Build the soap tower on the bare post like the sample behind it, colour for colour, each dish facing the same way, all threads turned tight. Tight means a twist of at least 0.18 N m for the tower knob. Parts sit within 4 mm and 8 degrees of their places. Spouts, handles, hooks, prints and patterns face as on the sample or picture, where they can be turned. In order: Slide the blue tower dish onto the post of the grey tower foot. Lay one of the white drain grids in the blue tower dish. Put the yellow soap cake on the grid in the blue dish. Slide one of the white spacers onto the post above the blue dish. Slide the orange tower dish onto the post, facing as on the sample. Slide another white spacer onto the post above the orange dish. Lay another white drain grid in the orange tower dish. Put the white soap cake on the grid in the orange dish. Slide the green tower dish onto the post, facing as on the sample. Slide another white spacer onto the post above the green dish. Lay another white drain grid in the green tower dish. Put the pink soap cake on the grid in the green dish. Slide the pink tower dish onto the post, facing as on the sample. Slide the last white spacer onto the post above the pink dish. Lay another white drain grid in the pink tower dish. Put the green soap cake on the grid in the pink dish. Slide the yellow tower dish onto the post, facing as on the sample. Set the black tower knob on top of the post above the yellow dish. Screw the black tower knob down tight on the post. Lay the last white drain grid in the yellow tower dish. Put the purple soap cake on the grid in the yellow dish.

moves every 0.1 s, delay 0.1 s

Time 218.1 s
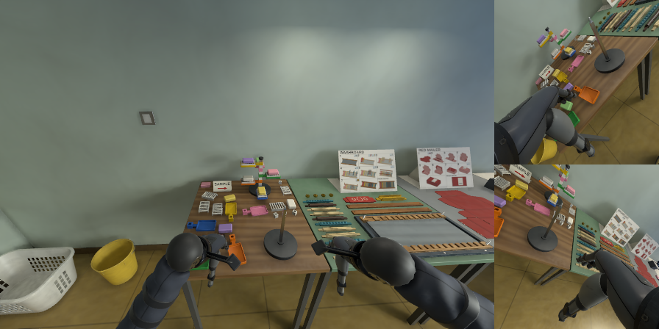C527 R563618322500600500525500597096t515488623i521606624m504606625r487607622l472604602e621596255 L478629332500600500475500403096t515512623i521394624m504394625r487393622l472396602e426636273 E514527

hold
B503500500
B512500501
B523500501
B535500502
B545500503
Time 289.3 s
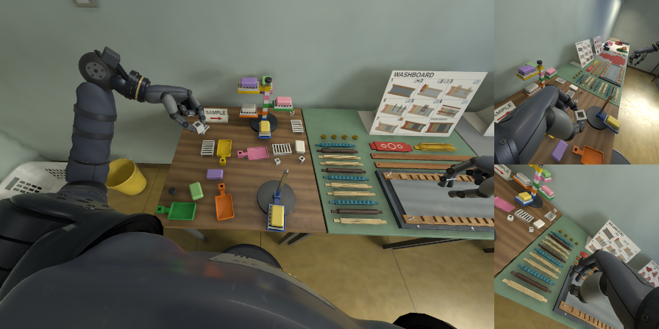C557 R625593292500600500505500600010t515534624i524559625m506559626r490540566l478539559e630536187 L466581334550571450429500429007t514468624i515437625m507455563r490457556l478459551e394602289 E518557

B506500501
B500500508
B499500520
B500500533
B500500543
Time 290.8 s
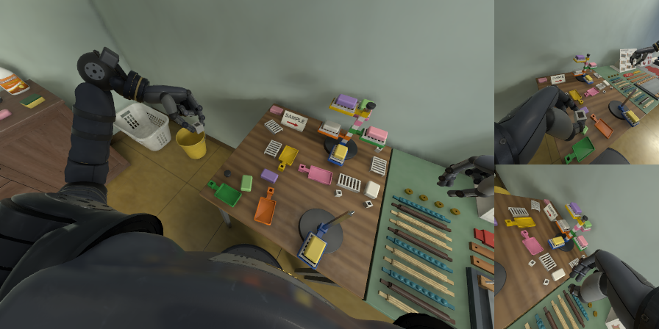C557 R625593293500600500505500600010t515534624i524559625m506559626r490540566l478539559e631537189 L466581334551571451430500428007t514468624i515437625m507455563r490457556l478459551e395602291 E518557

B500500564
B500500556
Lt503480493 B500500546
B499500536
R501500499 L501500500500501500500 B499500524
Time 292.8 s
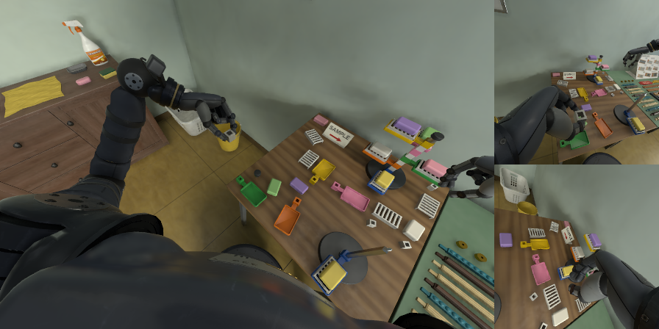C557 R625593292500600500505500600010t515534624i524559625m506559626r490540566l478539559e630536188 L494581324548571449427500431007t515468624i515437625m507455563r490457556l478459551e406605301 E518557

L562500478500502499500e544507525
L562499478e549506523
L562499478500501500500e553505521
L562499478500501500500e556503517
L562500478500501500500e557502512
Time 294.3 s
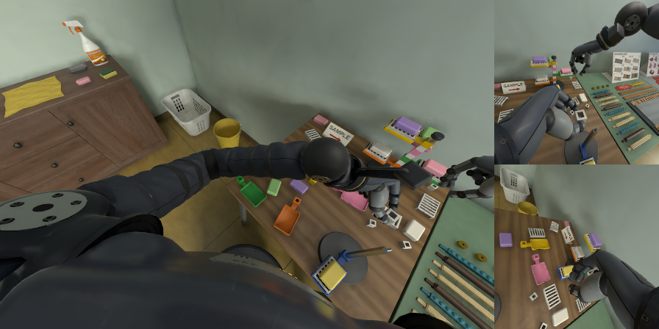C557 R625593292500600500505500600010t515534624i524559625m506559626r490540566l478539559e630536189 L579592268543571444421500439007t515468624i515437625m507455563r490457556l478459551e476599316 E518557

L513525472500501500500e511482508
L505523487e501490507
L501515497e497496504
hold
hold
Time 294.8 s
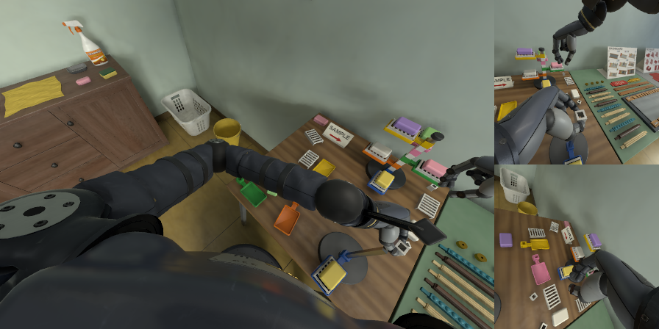C557 R625593292500600500505500600010t515534624i524559625m506559626r490540566l478539559e630536188 L582600262543571444420500440007t515468624i515437625m507455563r490457556l478459551e479594318 E518557

hold
L500504500500498499500e498502500
L499509500499496498500t504481493e497503500
L499514499e496500502
L499516499e495501501
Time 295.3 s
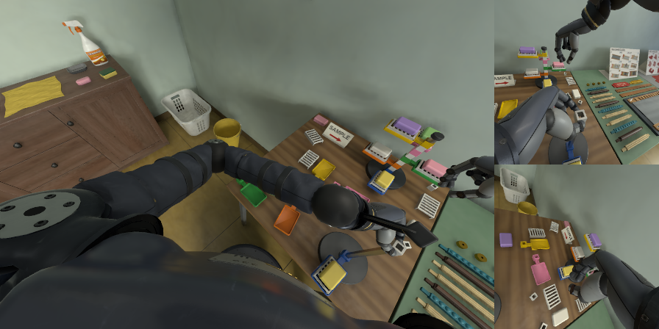C557 R625593292500600500505500600010t515534624i524559625m506559626r490540566l478539559e630536188 L582604261546569445423501437007t516468624i515437625m507455563r490457556l478459551e478595318 E518557

L500521500e494508497
L500526500e491518491
L500535500t501481494
L499544500
L499549501
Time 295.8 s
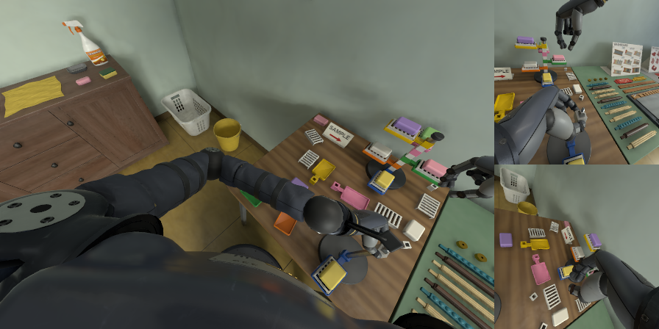C557 R625593292500600500505500600010t515534624i524559625m506559626r490540566l478539559e630536188 L582622262546569445422501437007t516468624i515437625m507455563r490457556l478459551e473603314 E518557

L499550500e487519486
L499549500e489517486
L499547501e491516486
L499540500e493514487
L499531500
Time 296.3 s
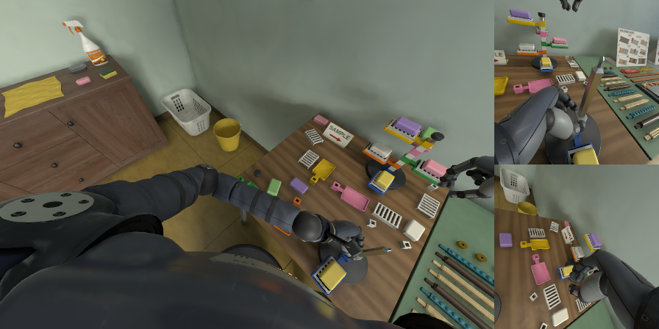C557 R625593292500600500505500600010t515534624i524559625m506559626r490540566l478539559e630536188 L582646261546569445422501437007t516468624i515437625m507455563r490457556l478459551e467612306 E518557

L499522500
L499515500
L499508500
hold
hold
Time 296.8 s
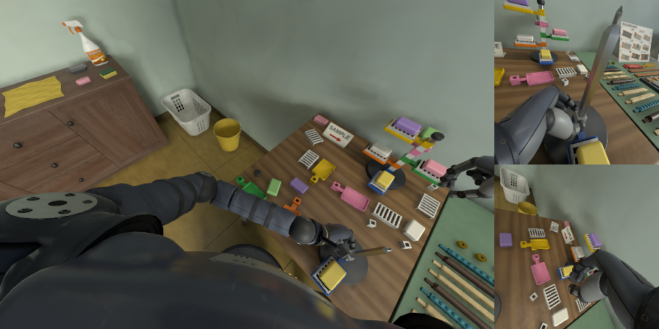C557 R625593292500600500505500600010t515534624i524559625m506559626r490540566l478539559e630536188 L582651261546569445422501437007t516468624i516436625m507455563r490457556l478459551e466615303 E518557

Lt501486496i503516495
Lt500495499i501506499
Lt500501500i500499500
Lt500502500i499498500
Lt500503500i500497500
hold
Lt500502500
Lt500502500i500501500m500501503r500502502l500501502
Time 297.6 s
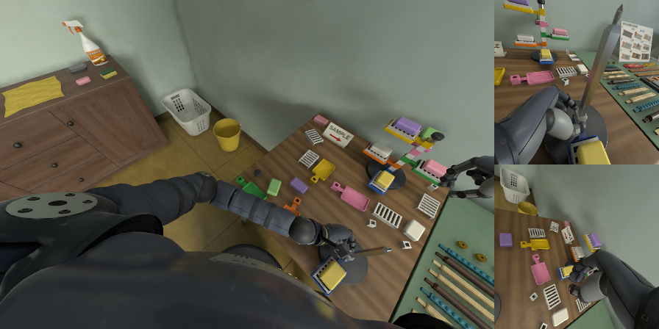C557 R625593292500600500505500600010t515534624i524559625m506559626r490540566l478539559e630536188 L582652261546570445423501437012t516471624i515432626m507455563r490457556l478459551e466615303 E518557

L500498501t500505500i500498500m500501506r500501504l500501503
L496493505t500506500i500496499r500503505l501503504
L492486510m499500506r500501506l501501505
L489475514i500498500m499500506
L488467514r500500504l500500503e492482523
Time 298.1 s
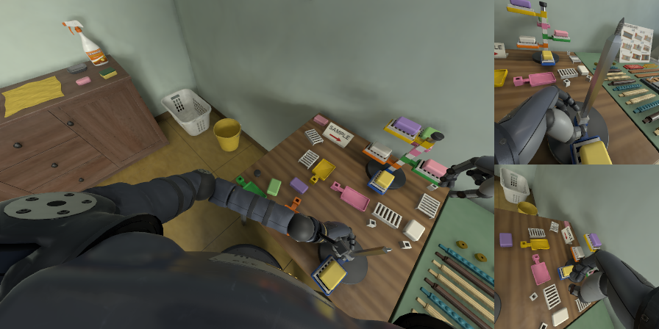C557 R625593292500600500505500600010t515534624i524559625m506559626r490540566l478539559e630536188 L579646265546569445423501437020t515477624i515429625m506457571r490460563l479461557e463612308 E518557

L492459510e498479523
L497456504m500500501r500500502l500500502e504480519
L499465501
L500477500r500500501
L500488500
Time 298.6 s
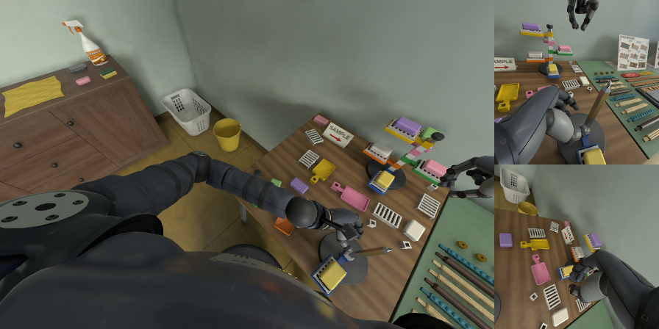C557 R625593292500600500505500600010t515534624i524559625m506559626r490540566l478539559e630536188 L577627268546570445423501437020t515478624i516428626m506457574r490460566l478461559e464604316 E518557

hold
hold
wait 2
Lt499504501i500495501m500500505
Lt499514502i502487502m499496522
Lt500525501i503475501m499475543
